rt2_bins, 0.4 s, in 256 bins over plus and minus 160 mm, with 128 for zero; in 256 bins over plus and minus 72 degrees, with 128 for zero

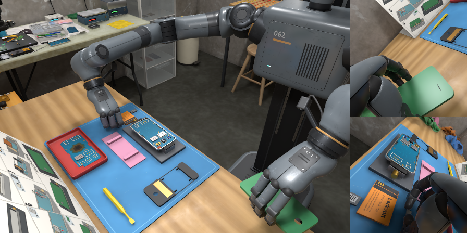R 580 -380 806, -1 -1 -100, 23 97 -1, 1, tips 17 33 108, 25 57 110, 6 44 75, -13 41 66. L 570 164 911, -1 1 -100, -94 34 1, 68, tips 17 -6 124, 28 -90 125, 6 -90 125, -16 -90 121. Camera 933 226 1355, -58 -54 -61, -67 74 -1

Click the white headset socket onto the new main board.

0 128 128 128 128 128 128 255 129 133 125 129 124 125 128 128 127 128 128 126 128 128 128 128 128 128 117 128 128 128 128 128 128 128 128 128 128 128 128
